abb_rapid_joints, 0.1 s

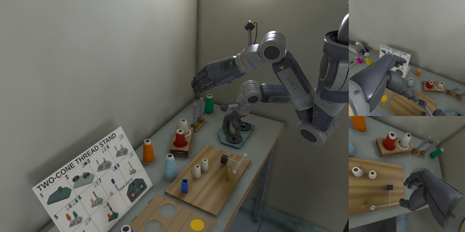R joints -6 13 -32 86 -15 -89 69, 422 -52 140, -21 13 -97, 82 -51 -25, 39, tips 15 20 124, 24 74 125, 7 74 125, -10 40 66, -21 39 60. L joints -70 34 55 133 -36 -92 39, 452 119 452, 44 -41 -80, -73 -69 -4, 96, tips 15 12 123, 21 -106 124, 4 -106 125, -13 -107 122, -28 -104 102. Torso joints 781. Base. Camera 78 919 865, 47 -71 -53, -84 -54 -2
T_ROB_R: MoveAbsJ [-5.9,12.7,-31.5,86.0,-14.6,-88.6,68.6], vmax, fine, tool0;
T_ROB_R: g_MoveTo 39.4;
T_ROB_R: Set_thumb [15.2,19.8,124.2];
T_ROB_R: Set_index [23.9,74.3,124.8];
T_ROB_R: Set_middle [6.6,74.0,125.3];
T_ROB_R: Set_ring [-10.0,40.1,66.2];
T_ROB_R: Set_little [-21.1,38.9,59.7];
T_ROB_L: MoveAbsJ [-69.8,34.2,54.7,133.0,-36.3,-92.2,39.1], vmax, fine, tool0;
T_ROB_L: g_MoveTo 96.0;
T_ROB_L: Set_thumb [15.0,12.0,123.1];
T_ROB_L: Set_index [21.1,-105.6,124.2];
T_ROB_L: Set_middle [4.0,-106.2,125.3];
T_ROB_L: Set_ring [-12.6,-106.9,121.5];
T_ROB_L: Set_little [-28.2,-104.4,102.2];
Set_torso [781.4];
Set_base [0.0,0.0,0.0];

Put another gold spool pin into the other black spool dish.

T_ROB_R: MoveAbsJ [-7.3,12.9,-38.6,84.9,-16.6,-86.0,69.5], vmax, fine, tool0;
T_ROB_R: g_MoveTo 39.3;
T_ROB_R: Set_thumb [14.5,19.7,124.2];
T_ROB_R: Set_index [23.9,74.4,124.8];
T_ROB_R: Set_middle [6.6,73.2,125.2];
T_ROB_R: Set_ring [-10.0,40.3,65.3];
T_ROB_R: Set_little [-20.8,38.8,59.7];
T_ROB_L: MoveAbsJ [-69.7,34.3,54.6,132.9,-36.4,-92.2,39.0], vmax, fine, tool0;
Set_base [0.0,-0.1,0.0];
